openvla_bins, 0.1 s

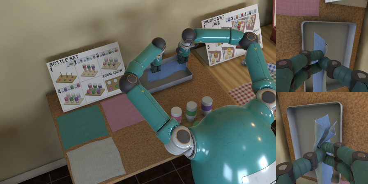R 240 -188 1820, -7 42 91, 38 85 -36, 0, tips 0 -3 141, 12 7 144, -12 7 144. L 85 -135 1784, -7 43 90, -37 -85 37, 0, tips 0 3 141, 12 -6 144, -12 -6 144. Base. Camera 1405, -6 -68 -73

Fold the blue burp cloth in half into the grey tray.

128 129 132 120 130 126 0 128 128 128 128 128 128 128 128 128 128 129 132 120 130 126 0 128 128 128 128 128 128 128 128 128 128 128 128
